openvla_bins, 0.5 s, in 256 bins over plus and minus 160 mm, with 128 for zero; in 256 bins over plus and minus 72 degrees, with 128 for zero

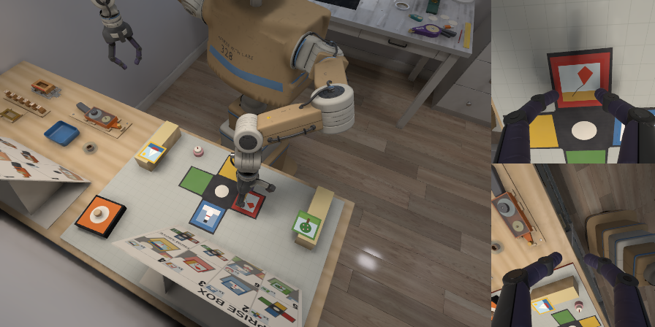R -419 -365 953, -2 54 84, 79 -51 34, 29, tips 0 -23 146, 0 22 147. L 7 103 872, 0 52 86, -45 76 -46, 48, tips 0 38 146, 0 -27 147. Base. Camera 831, 2 -54 -84

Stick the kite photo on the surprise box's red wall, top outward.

128 128 128 128 128 128 59 128 128 128 128 128 128 125 136 137 126 127 129 58 128 120 128 128 130 128 128 128 128
